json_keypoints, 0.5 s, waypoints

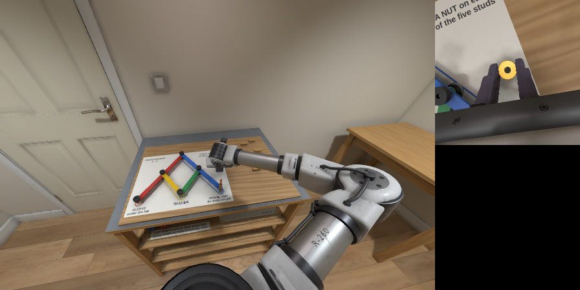R 750 -105 846, 53 -9 -84, -17 -99 0, 24. Base. Camera 255 -14 1372, 77 -13 -62, -16 -99 0
{"arm": {"points": [685.7, -93.7, 946.8, 753.2, -83.2, 845.8, 746.0, -126.2, 845.9]}, "base": [0.0, 0.0, 0.000]}

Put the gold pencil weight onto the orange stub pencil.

{"arm": {"points": [603.2, -122.5, 1011.5, 657.9, -87.1, 909.0, 668.0, -123.3, 908.8]}, "base": [0.0, 0.1, 0.000]}
